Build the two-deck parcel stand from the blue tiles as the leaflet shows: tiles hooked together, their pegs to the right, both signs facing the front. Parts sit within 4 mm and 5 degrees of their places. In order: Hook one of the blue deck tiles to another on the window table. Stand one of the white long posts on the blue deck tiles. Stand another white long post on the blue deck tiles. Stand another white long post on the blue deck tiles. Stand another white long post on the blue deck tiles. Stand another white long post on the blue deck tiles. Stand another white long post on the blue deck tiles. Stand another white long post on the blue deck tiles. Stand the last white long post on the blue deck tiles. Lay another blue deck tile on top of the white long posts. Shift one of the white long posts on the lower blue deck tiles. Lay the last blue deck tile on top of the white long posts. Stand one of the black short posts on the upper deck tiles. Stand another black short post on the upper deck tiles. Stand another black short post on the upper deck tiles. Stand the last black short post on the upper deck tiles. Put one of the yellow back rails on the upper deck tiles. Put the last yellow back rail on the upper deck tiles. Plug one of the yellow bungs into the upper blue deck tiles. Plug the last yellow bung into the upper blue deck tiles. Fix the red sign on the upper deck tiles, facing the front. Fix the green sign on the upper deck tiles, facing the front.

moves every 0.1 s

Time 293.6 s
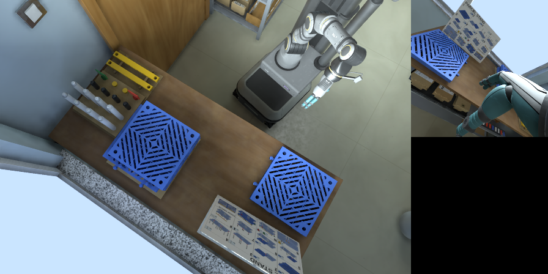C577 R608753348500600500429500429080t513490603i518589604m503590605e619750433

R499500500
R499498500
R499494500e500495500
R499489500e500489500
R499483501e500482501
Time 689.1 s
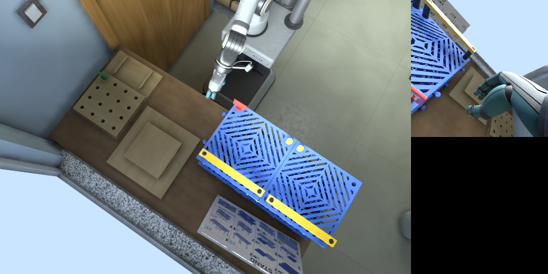C577 R507738349500600500440500420023t513521605i517557606m503557606e546676444

B524433500
B523434500
B522438500
B520443500
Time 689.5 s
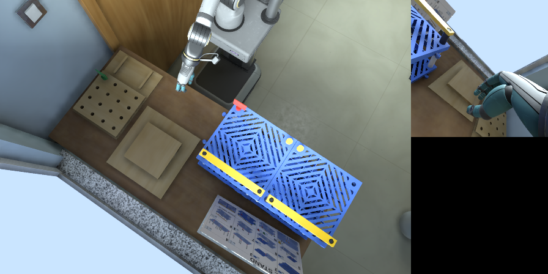C577 R479738356500600500440500420023t513521605i517557606m503557606e519676451

B518450499
R500500500 B515459499
B511469500
B507480500
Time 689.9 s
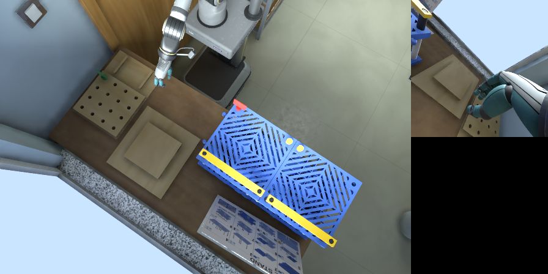C577 R461738360500600500440500420023t513521605i517557606m503557606e501676455

hold
hold
hold
hold
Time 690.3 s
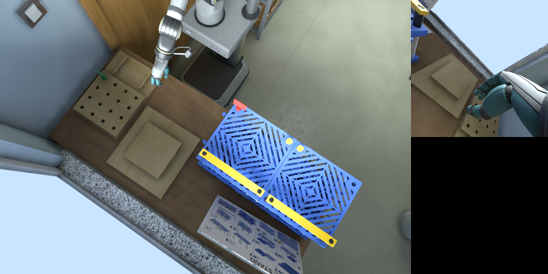C577 R459738361500600500440500420023t513521605i517557606m503557606e499676456

hold
R489506508
R479514516
R467523526500499500500
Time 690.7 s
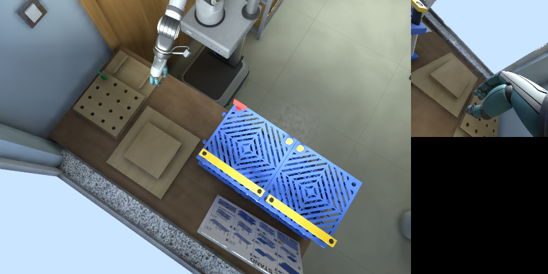C577 R456740363500600500440500420023t513521605i517557606m503557606e499676456

R460528531
R455530534500499500500
R453531535500499500500
R452531534500499500500
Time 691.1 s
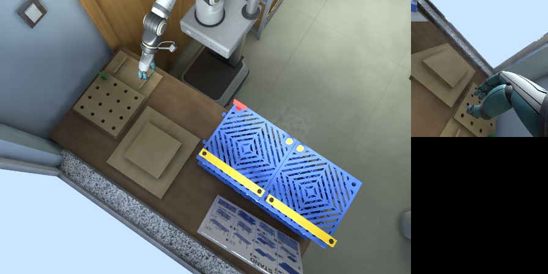C577 R442750374500600500442500419023t513521605i517557606m503557606e497676457

R451532534500499500500
R450532532500499500500
R448531529500499500500
R446530525
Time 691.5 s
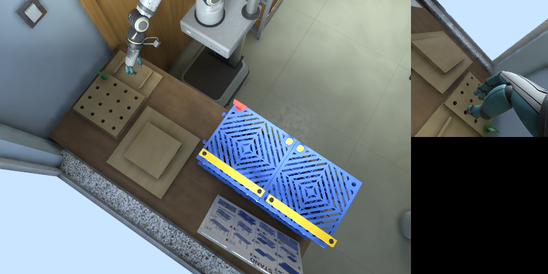C577 R425761385501600500442500418023t513521605i517557606m503557606e488678455

R445529522500498501500
R444529519
R443528517
R442528515500499500500
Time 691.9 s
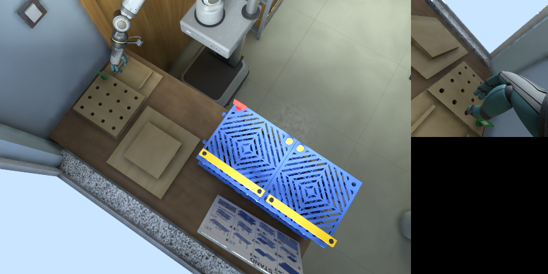C577 R405771392500600500444500417023t513521605i517557606m503557606e473685454

R442528514
R441528514500499500500
R442528513500499501500
R445528512
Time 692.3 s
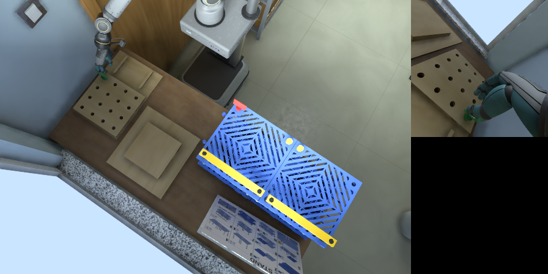C577 R385781396501600500445501416023t513521605i517557606m503557606e457697453

R451528511500499501500
R465529508
R480529504
R493521501
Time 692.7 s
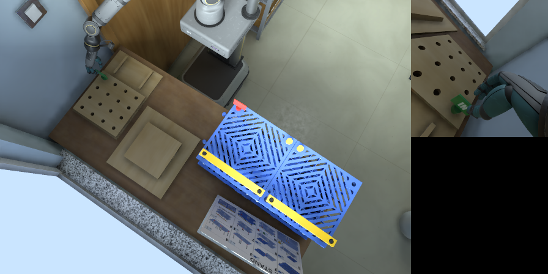C577 R371791399501600500446501416023t513521605i517557606m503557606e448711452

hold
R500502500
hold
hold
R500506498500501500500t500503500i500498500m500499500
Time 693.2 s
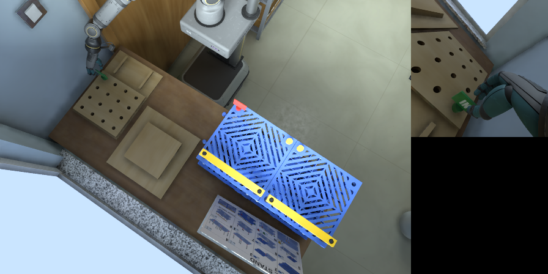C577 R371794399500600500446500416023t513521605i517557606m503557606e447713452

R500513497500502500500t500509498i500494499m500497499
R500518497500503500500t500504500i500497500m500497500
R501518498t500506498i500496499m500498499
R500512499t501512496i500492497m500496498
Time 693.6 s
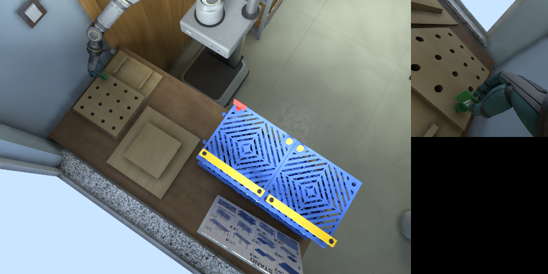C577 R371799398500600500444500417014t513527604i517553605m503555605e446715451

R501506499t500499500i501500500m500498500
Ri500502501
Rm500502501
Rt500496501m500500501
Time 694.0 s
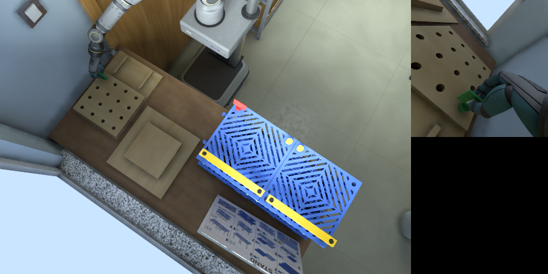C577 R371800398500600500443500418013t513527604i518552605m503553605e446716451

Rt500504501i500493500m500494500
Rt500506500i500491499m500492500
hold
Rt500504500
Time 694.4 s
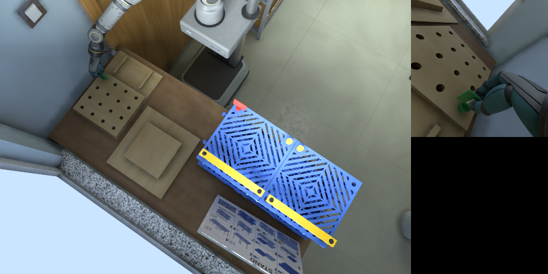C577 R371800398500600500443500418003t513530605i518546605m503547605e446716451

Rt500504500i500497499
Rt500506499i500495498m500498499
Rt500508498i500494497m500497499
Rt500510497i500492497m501496499
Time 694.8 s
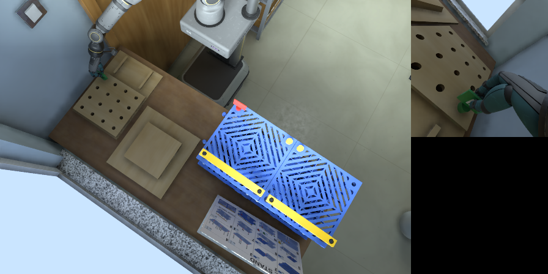C577 R371800398500600500443500418001t513531605i518545605m503547605e446716451

Rt500511497i499492497m501495499
Rt500512496i499491497
hold
hold
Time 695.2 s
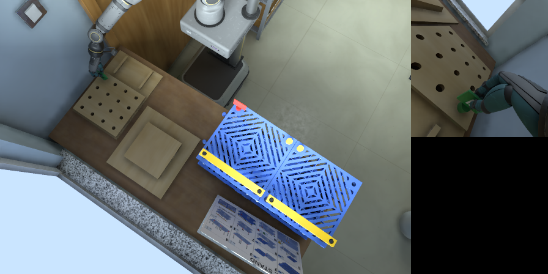C577 R371800398500600500443500418001t512531605i518544605m504546606e446716451

R501487499
R503473498
R510458495
R519452491500501500500
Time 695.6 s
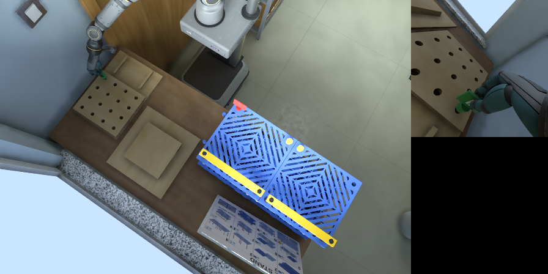C577 R372793398500600500443500418001t512531605i518543605m504546606e448711451

R533455483
R544463476
R553471472
R556474471
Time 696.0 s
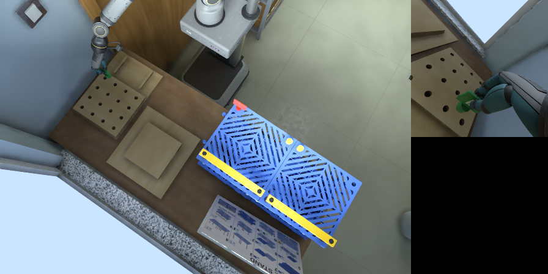C577 R386779391500600500442500418001t512531605i518543605m504546606e458697450

R558475471
R558476471500501499500
R558476471
R557476471
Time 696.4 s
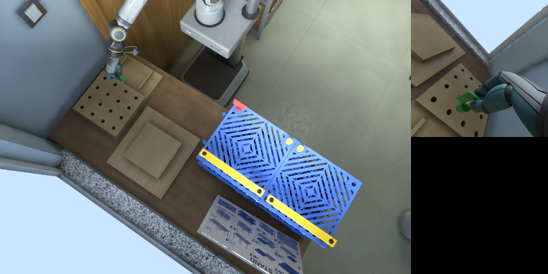C577 R406771381500600500442500419001t512531605i518543605m504546606e472687447

R557476471
R557476471
R557476470
R557476470500501500500
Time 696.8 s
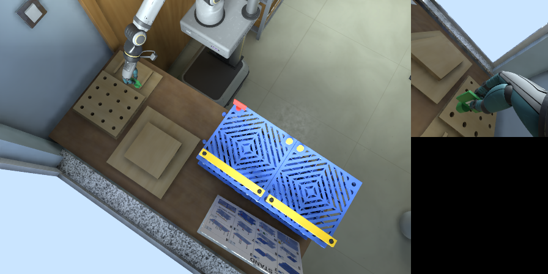C577 R426763371500600500442500419001t512531605i518543605m504546606e486681446

R557476471
R557476471
R557475471
R557476470
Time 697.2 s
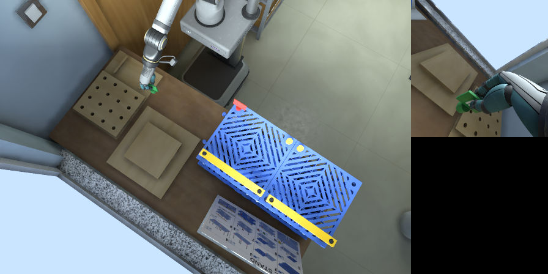C577 R446754361500600500441500419001t512531605i518543605m504546606e496679447

R558476470500501499500
R557476471
R557477471
R557478471
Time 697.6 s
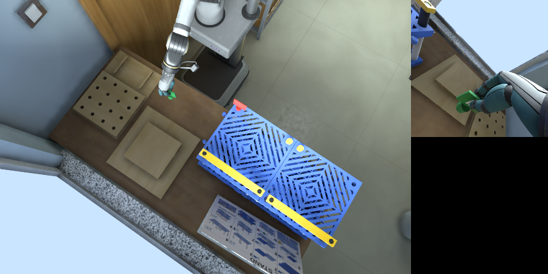C577 R464747353500600500440500420001t512531605i518543605m504546606e501678447

R557481470
R556484471500501500500
R547489476
R536492482
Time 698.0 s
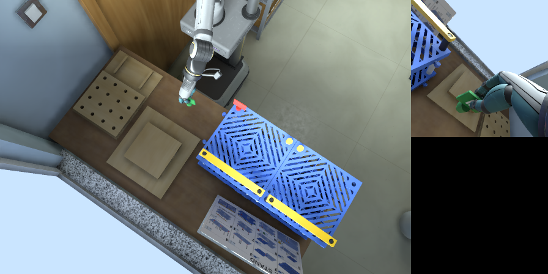C577 R486740342500600500440500420001t512531605i518543605m504546606e504680441

R520495490
hold
hold
R499500500
hold
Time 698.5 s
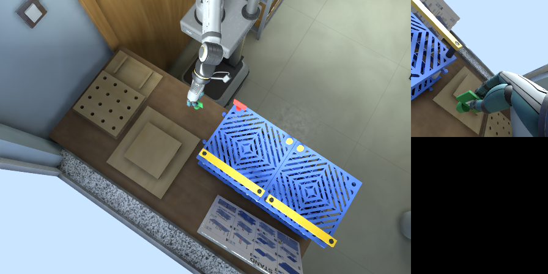C577 R491739339500600500440500420001t512531605i518543605m504546606e506681439

hold
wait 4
B500502500
B499507500
R499500500 B498515500
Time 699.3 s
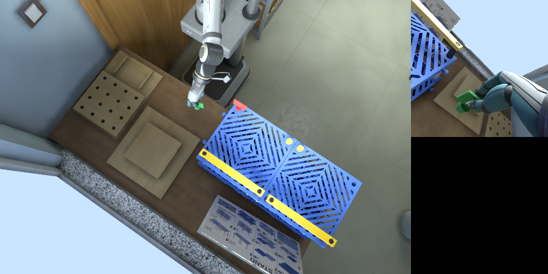C577 R492739338500600500440500420001t512531605i518543605m504546606e507681439

B497525500
B497533500
B496541500
B495548500
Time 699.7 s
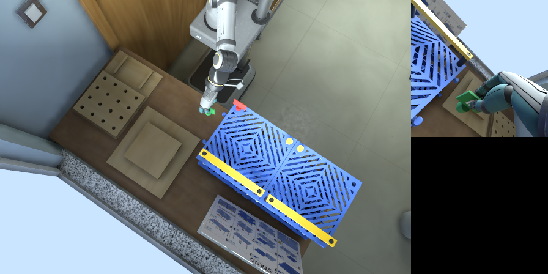C577 R505739332500600500440500420001t512531605i518543605m504546606e517681433

B494555500
B494561500
B494566500
B493570500
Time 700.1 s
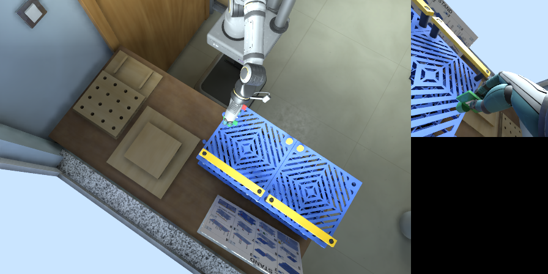C577 R524739321500600500440500420001t512531605i518543605m504546606e539681421

B492573500
B492575500
B492575500
B492575500
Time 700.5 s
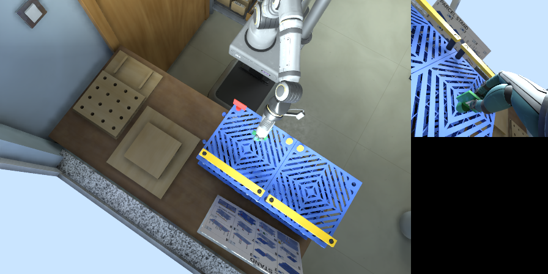C577 R554740305500600500440500420001t512531605i518543605m504546606e565681407

B492574500
B493573501
B493569501
B494565500
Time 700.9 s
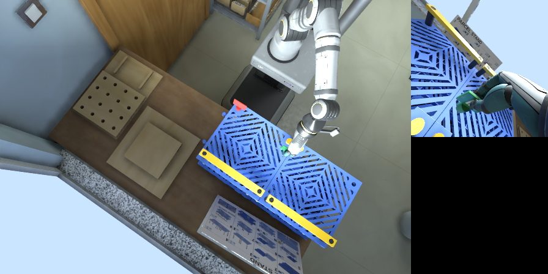C577 R580740291500600500440500420001t512531605i518543605m504546606e591681393

B494559500
B494554500
B495547500
B496539500
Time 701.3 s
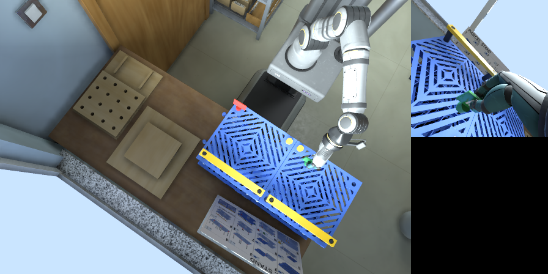C577 R599739281500600500440500420001t512531605i518543605m504546606e611681382

B497531500
R497499501 B498523500
B499515500
hold
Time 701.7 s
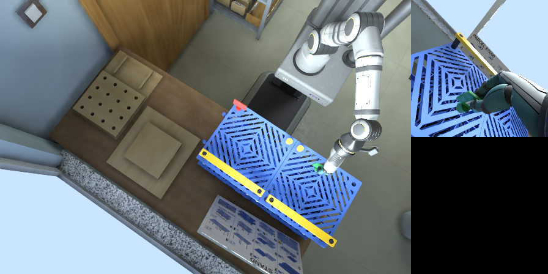C577 R606739277500600500440500420001t512531605i518543605m504546606e620681378

hold
hold
hold
hold
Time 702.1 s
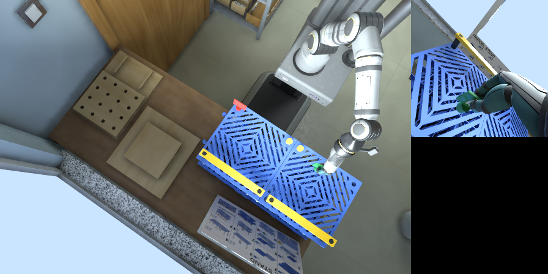C577 R606739277500600500440500420001t512531605i518543605m504546606e620681377

hold
hold
R509499497
R521499493500501500500
R536499487
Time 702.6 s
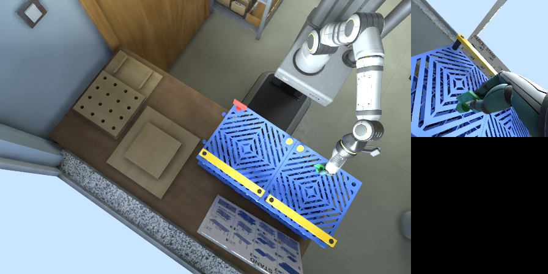C577 R608739276500600500439500420001t512531605i518543605m504546606e621681376

R546499484500502500500
R552498481500502500500
R555498481500503500500
R555498480
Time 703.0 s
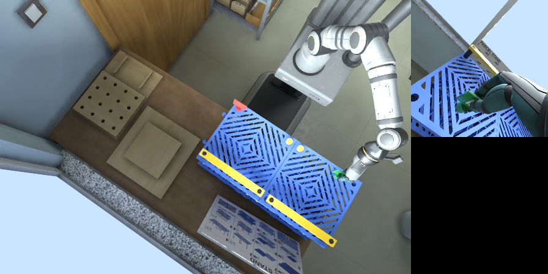C577 R625739270500600500437500422001t512531605i518543605m504546606e626686369

R554499481500502500500
R546504484
R536510488500501499500
R521518493499501499500
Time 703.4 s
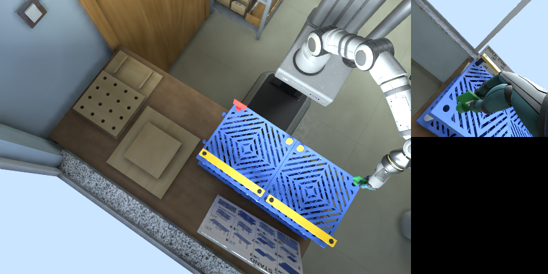C577 R641739265500600501436500423001t512531605i518543605m504546606e633694361

R510521496
R503516499
R500508500
hold
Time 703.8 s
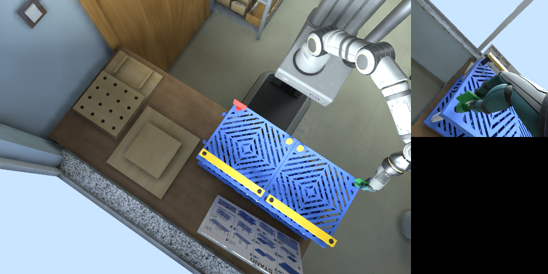C577 R646746263500600500435500424001t512531605i518543605m504546606e635695360

hold
hold
R499502499502504502500
R499504499503507504500
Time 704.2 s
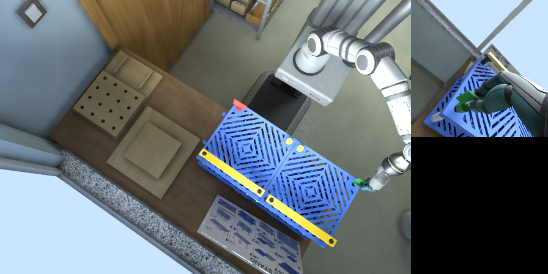C577 R645746263499600501434500425001t512531605i518543605m504546606e635696360

R499504499503507503500
R499502499
R498505500
R498509500
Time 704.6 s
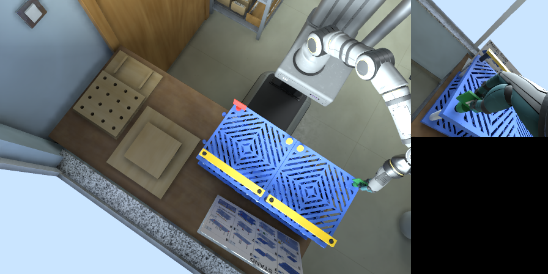C577 R645748263498600503430500428001t512531605i518543605m504546606e637699357

R499509500
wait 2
R499499501
hold
R499500501
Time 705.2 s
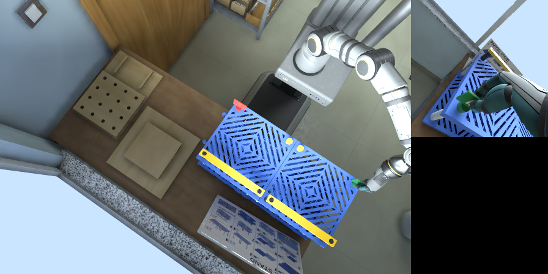C577 R645750263497600503430500428001t512531605i518543605m504546606e637699357

R499503500
R499505500
R499505500
hold
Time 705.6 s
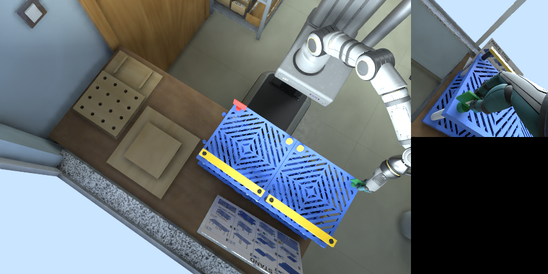C577 R645751263498600503430500428001t512531605i518543605m504546606e637700357

hold
hold
Rt499502499i499500499m500500499
Rt500501500i499500500
Rt500499500i500501500m500501500
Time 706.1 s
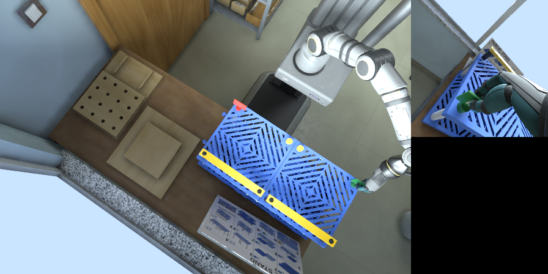C577 R645752263497600503430500428003t512530605i518545605m504547606e637700357

Rm500501500
Rt500499500i501501500m500502501
Rt500498500i501502500m500503500
Rt500495499i500506500m500506500
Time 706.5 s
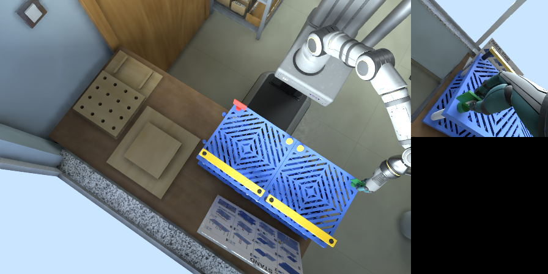C577 R645752263497600503430500428006t512528605i519546605m504549606e637700357

Rt501491499i500512500m500510499
Rt501487499i499516500m500514499
Rt501485500i499518501m500515500
Rm499511500
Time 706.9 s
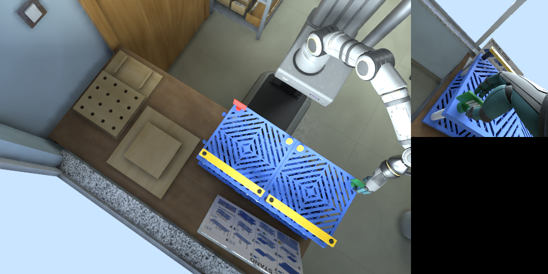C577 R645752263497600503430500428036t513515605i518564606m504564606e637700357

Ri500507500
hold
hold
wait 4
R499498501
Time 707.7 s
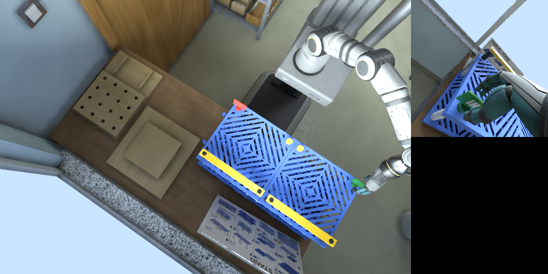C577 R645752263497600503430500428045t513510605i518568605m503568606e637700357

R499487501
R499475501
R500462503
R503457507
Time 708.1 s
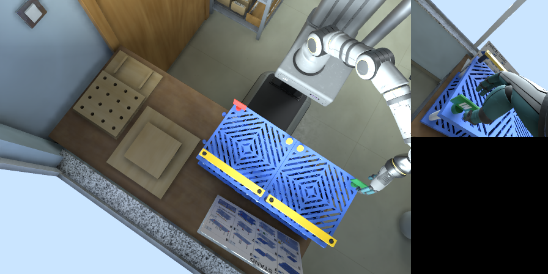C577 R645743263497600503430500428045t513510605i518568605m503568606e637699357

R511460518
R520466530
R527473540
R530476544
